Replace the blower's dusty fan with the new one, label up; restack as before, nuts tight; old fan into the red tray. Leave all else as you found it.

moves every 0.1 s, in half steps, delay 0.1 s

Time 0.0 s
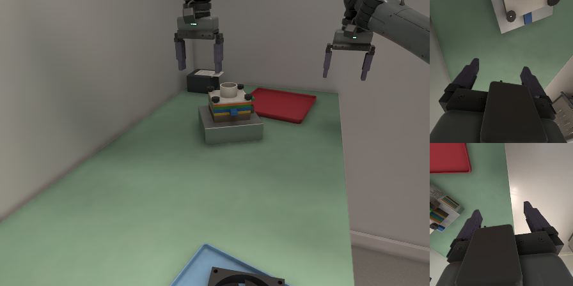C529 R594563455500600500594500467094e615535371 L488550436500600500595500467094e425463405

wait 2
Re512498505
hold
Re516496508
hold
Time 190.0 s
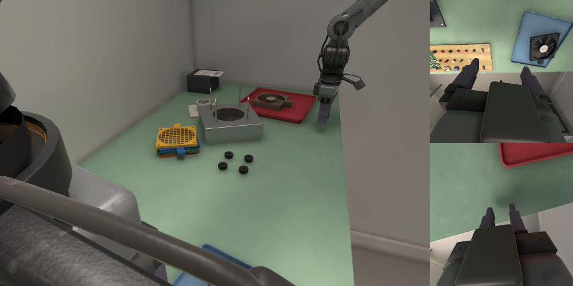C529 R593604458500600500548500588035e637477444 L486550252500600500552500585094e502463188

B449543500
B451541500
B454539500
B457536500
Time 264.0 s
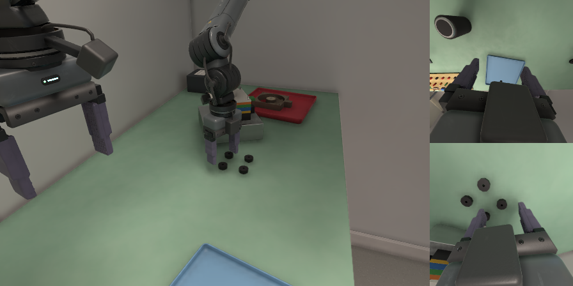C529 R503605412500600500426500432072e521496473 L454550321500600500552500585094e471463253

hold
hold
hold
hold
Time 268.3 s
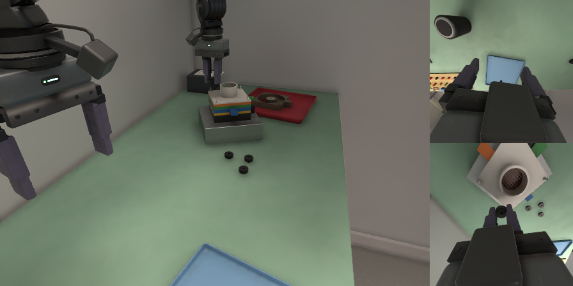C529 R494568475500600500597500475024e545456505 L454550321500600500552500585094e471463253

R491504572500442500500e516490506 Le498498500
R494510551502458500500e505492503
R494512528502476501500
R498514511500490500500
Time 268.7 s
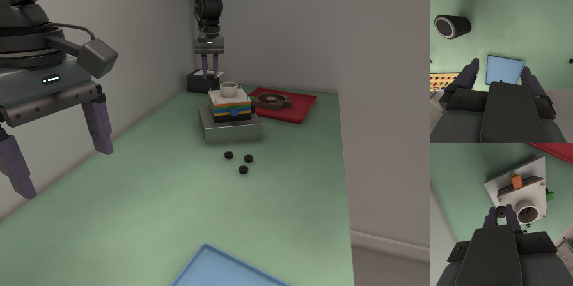C529 R493570484500600500600500501024e547455506 L454550321500600500552500585094e470463253

R500508502500496500500
hold
hold
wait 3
R500514498
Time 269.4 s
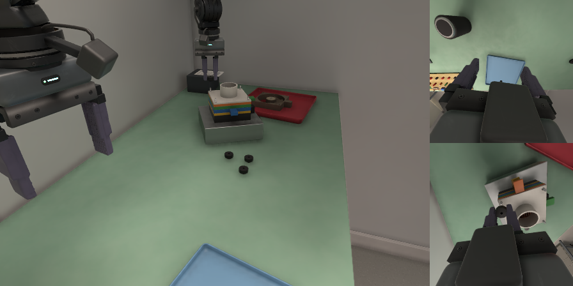C529 R493571484500600500600500503024e547455506 L454550321500600500552500585094e470463253

R500528498
R500530498
R500522500
R500516502
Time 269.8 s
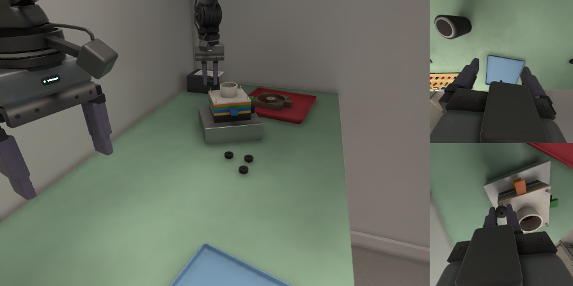C529 R493577484500600500600500503024e545459505 L454550321500600500552500585094e470463253

R500514500
R500508500
hold
hold
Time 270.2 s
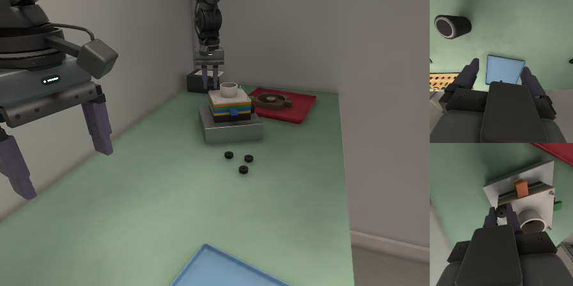C529 R493578484500600500600500503024e545460505 L454550321500600500552500585094e470463253

R500506500
R500512500500508500500
R500510500500546500500
R500504500500588500500e525538508
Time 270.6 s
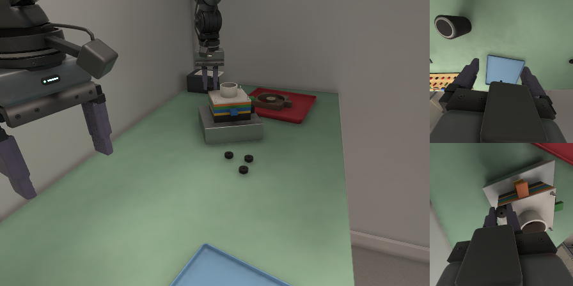C529 R493580484500600500600500496024e545462505 L454550321500600500552500585094e470463253

R500504500500608500500
R500504500500612500500
R500504500500612500500
R500502500500610500500
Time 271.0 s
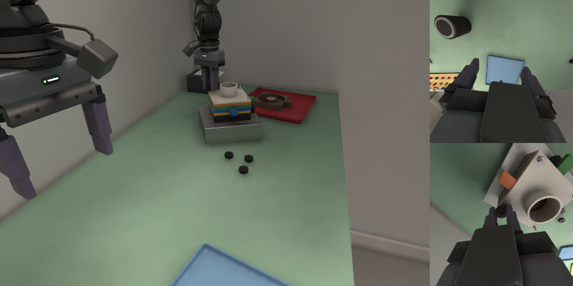C529 R493580484500600500566500425024e550469506 L454550321500600500552500585094e470463253

R502502500500610500500
R502502500500612500500
R502502500500612500500
R502502500500610500500e510518500
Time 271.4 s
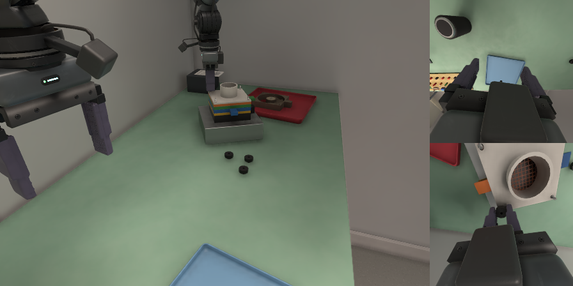C529 R493580484500600500488500401024e553475507 L454550321500600500552500585094e470463253

R502502500500610500500
R502502500500610500500e506508501
R501502498500610500500
R501502498500610500500
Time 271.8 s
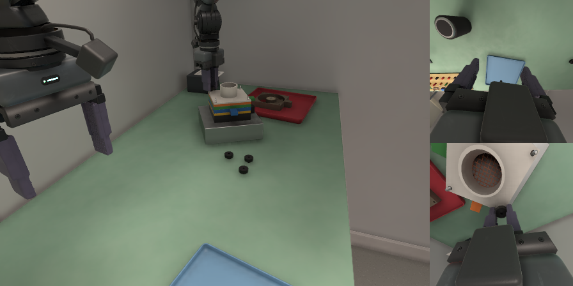C529 R493580484500600500412500453024e554477506 L454550321500600500552500585094e470463253

R500502498500610500500
R500502498500610500500
R500502498500610500500e503514497
R500502498500610500500
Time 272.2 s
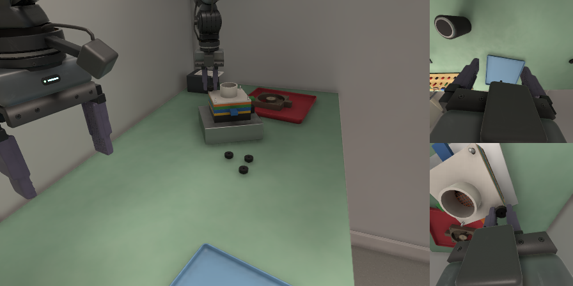C529 R493580484500600500406500535024e556481506 L454550321500600500552500585094e470463253

R500502498500610500500
R500502498500610500500
R500502498500610500500
R500502498500610500500e501508498
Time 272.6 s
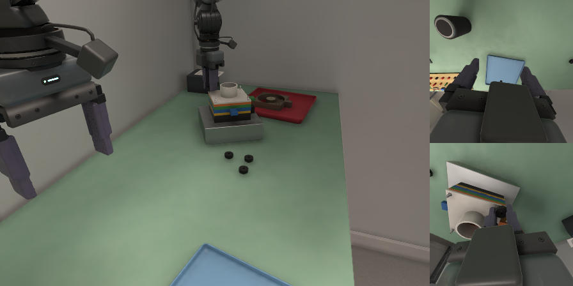C529 R493580484500600500464500593024e558486505 L454550321500600500552500585094e470463253

R500502498500610500500e496494501
R500502500500610500500e496494501
R500502500500610500500
R500502500500602500500
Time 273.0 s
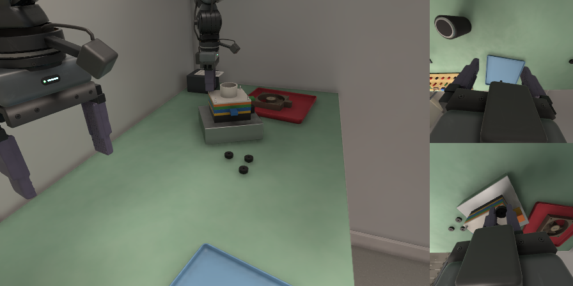C529 R493580484500600500536500593024e558486505 L454550321500600500552500585094e470463253

R500502500500562500500
R500502500500522500500
hold
hold
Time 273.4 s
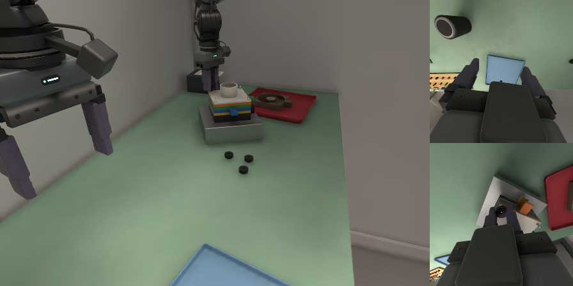C529 R493580484500600500569500572024e559487505 L454550321500600500552500585094e470463253

R500502500500498500510
R500502500500498500508
hold
hold
R498500500500492500500
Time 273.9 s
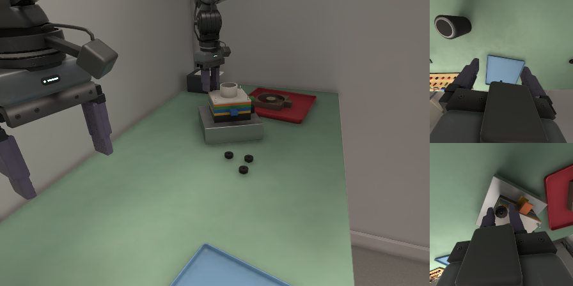C529 R493580484500600500569500573034e559487505 L454550321500600500552500585094e470463253

R498500500500454500500e495486503
R500498500500412500500
R500498500500394500500
R500500500500390500500
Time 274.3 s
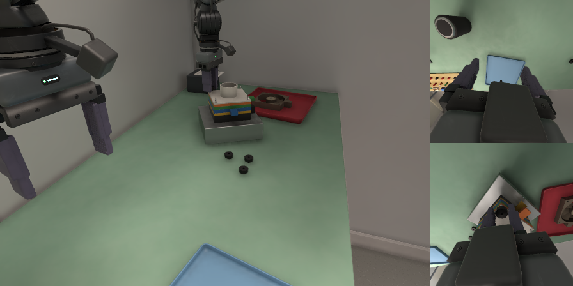C529 R493580484500600500520500598032e557484505 L454550321500600500552500585094e470463253

R500500500500390500500e493480504
R500500500500390500500
R500500500500390500500
R500500498500390500500
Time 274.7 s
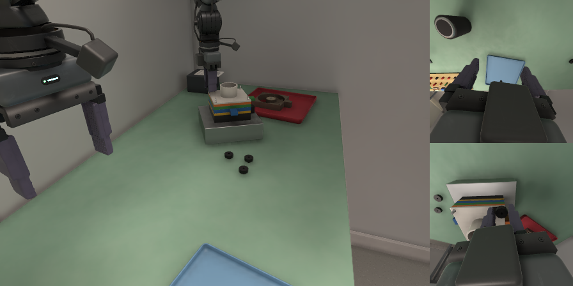C529 R493580484500600500439500579032e556481506 L454550321500600500552500585094e470462253

R500500498500390500500e488478503
R500500500500390500500
R500498502500390500500
R500500500500390500500
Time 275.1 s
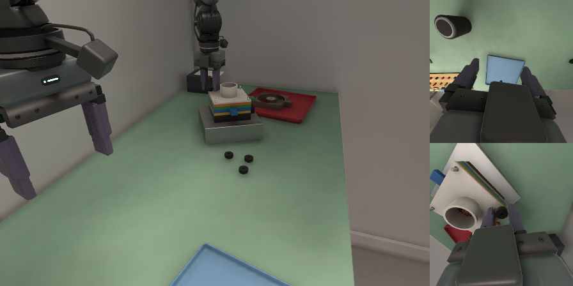C529 R493580484500600500402500518032e554476507 L454550321500600500552500585094e470463253

R500500500500390500500e490480500
R500500500500390500500
R498500500500390500500
R500500500500390500500e490474500
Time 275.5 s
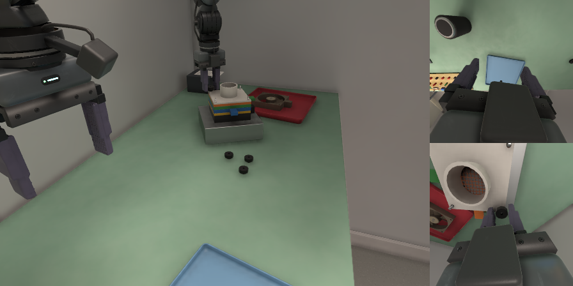C529 R493580484500600500429500430032e551472506 L454550321500600500552500585094e470463253

R500500500500390500500
R500500500500390500500
R500500500500390500500
R500498500500390500500e487474497
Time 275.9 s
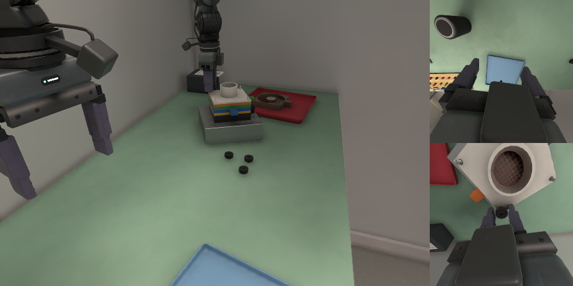C529 R493580484500600500495500400032e548467506 L454550321500600500552500585094e470463253

R500500500500390500500e491484498
R500500500500392500500
R502500500500392500500e500502500
R498498500500390500500
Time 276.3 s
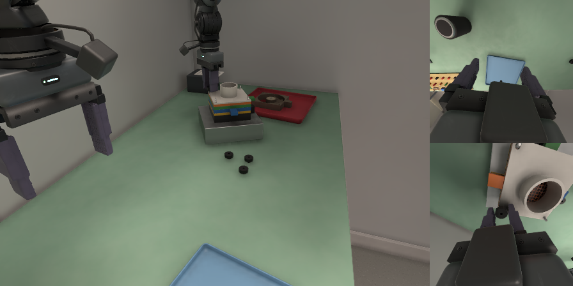C529 R493580484500600500571500429032e547465506 L454550321500600500552500585094e470463253

R502502500500390500500
R498500500500398500500
R500500500500436500500
hold
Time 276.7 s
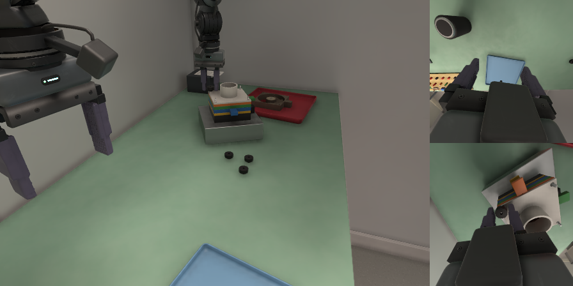C529 R493580484500600500600500499032e545462505 L454550321500600500552500585094e470462253

hold
hold
R500500500500500500486
R500500500
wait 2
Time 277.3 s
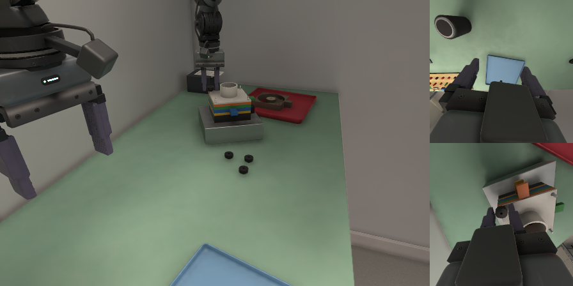C529 R493580484500600500600500503032e545462505 L454550321500600500552500585094e470462253

hold
hold
R500500500500508500500
R500500500500548500500
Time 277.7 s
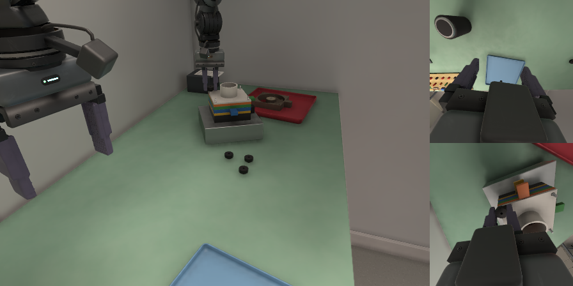C529 R493580484500600500600500495024e545462505 L454550321500600500552500585094e470462253

R500500500500588500490
R500500500500606500500
R500500500498610500500
R500500500498610500500
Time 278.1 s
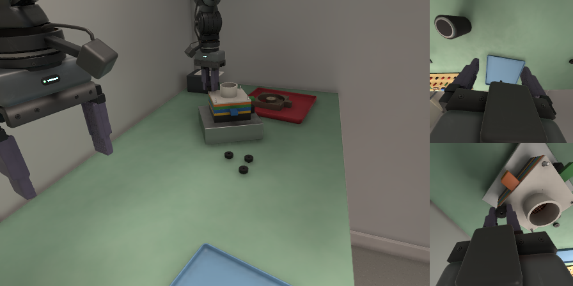C529 R493580484500600500566500425024e548467506 L454550321500600500552500585094e470462253

R500500500498610500500
R500500500498610500500
R502500500498608500500e511518502
R502500500498610500500
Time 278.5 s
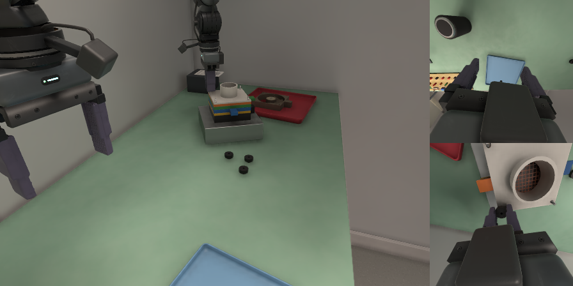C529 R493580484500600500488500401024e551472506 L454550321500600500552500585094e470462253

R502500500498610500500
R502500500498610500500
R501500498500610500500
R501500498500610502500e513514501
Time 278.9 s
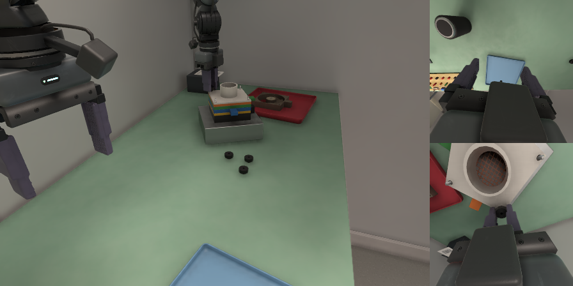C529 R493580484500600500424500435024e554477506 L454550321500600500552500585094e470463253

R501500498500610502500
R500500498500610500500
R500498498500610500500
R500498498500610502500
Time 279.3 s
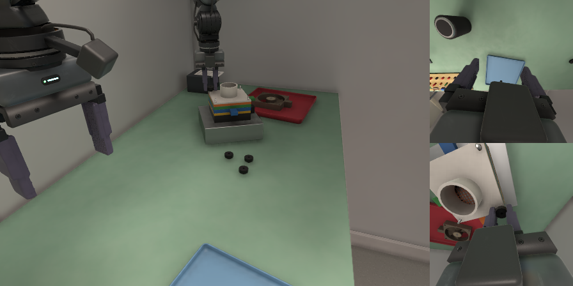C529 R493580484500600500401500514024e556481506 L454550321500600500552500585094e470463253

R500498498500610502500e508514498
R500498498500608500500
R500498498500610500500
R500498498500610502500
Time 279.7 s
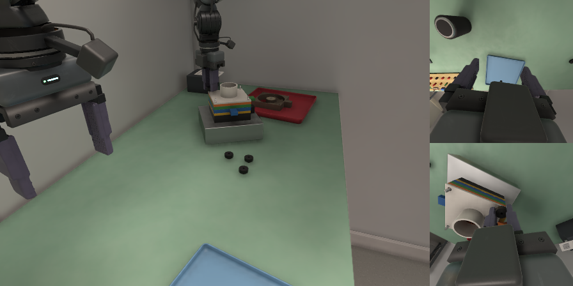C529 R493580484500600500445500584024e557485505 L454550321500600500552500585094e470463253

R500498498500610502500e502502500
R500498498500610500500e499492502
R500498500500610500500
R500498500500610500500e498498500
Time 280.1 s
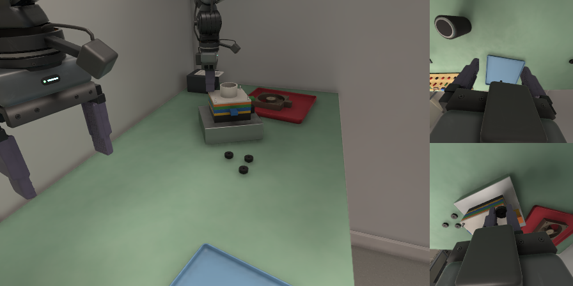C529 R493580484500600500526500597024e558486505 L454550321500600500552500585094e470463253

R500498500500602500500
R500498500500562500500
R500498500500522500500
hold
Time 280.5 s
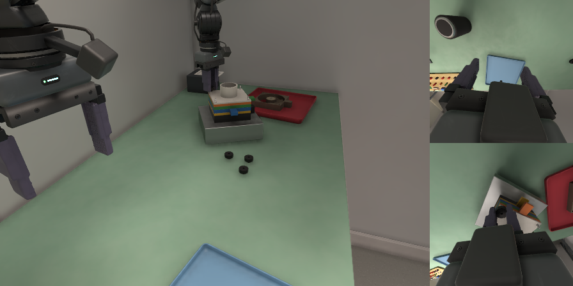C529 R493580484500600500569500573024e558486505 L454550321500600500552500585094e470463253

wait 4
R500496500
hold
hold
R500496500500500500510
R500496500500500500508
hold
hold
hold
R500498500
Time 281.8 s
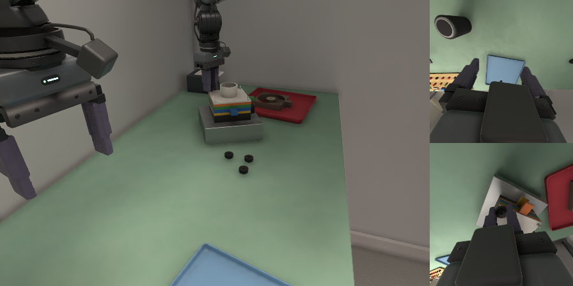C529 R493580484500600500569500573032e558486505 L454550321500600500552500585094e470463253

R500502500500474500500e494490501
R500502500500428500500
R500498500500398500500
R502500500502390500500
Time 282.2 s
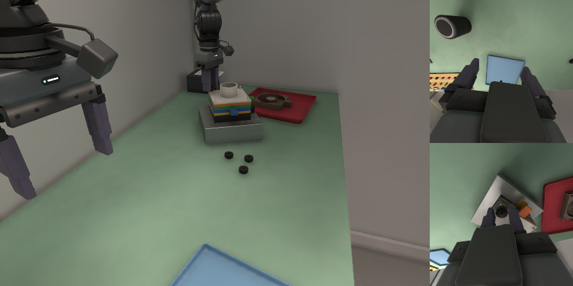C529 R493580484500600500539500592032e557483506 L454550321500600500552500585094e470462253

R500500500500388500500e491480504
R498500500500390500500
R498498500500390500500
R500500498500388500500
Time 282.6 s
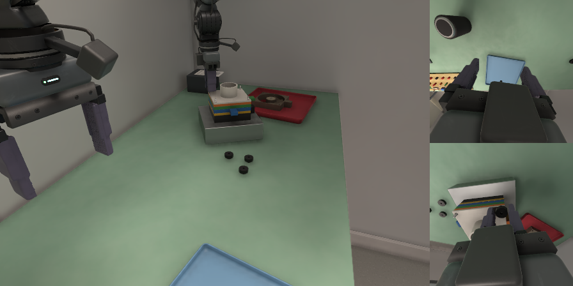C529 R493580484500600500456500590032e555480506 L454550321500600500552500585094e471463253

R500500500500388500500e490478502
R500500500500388500500
R500500502500388500500
R502500500500390500500e492478502
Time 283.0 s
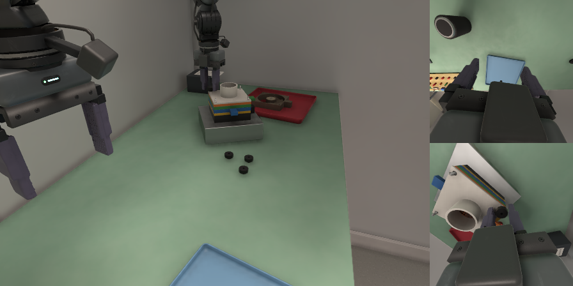C529 R493580484500600500401500514032e553476506 L454550321500600500552500585094e470463253

R500498500500390500500
R500500500500388500500
R500500500500388500500e487476499
R500500500500390502500
